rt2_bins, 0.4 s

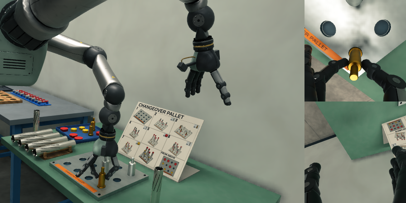R 563 -426 425, 35 0 -94, 1 100 0, 126, tips 0 -75 145, 23 74 147, 0 74 147, -23 74 147. L 347 -164 64, -2 3 -100, 82 -57 -3, 22, tips 0 20 144, 23 -83 143, 0 -20 147, -23 -86 142. Base. Camera -30 -970 524, 56 81 -18, 83 -55 12

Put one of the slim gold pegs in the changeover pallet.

0 128 128 128 128 128 128 0 128 128 128 128 128 128 128 128 128 128 128 128 133 146 158 128 128 128 174 128 136 128 128 116 119 128 120 128 128 119 122 128 128 128
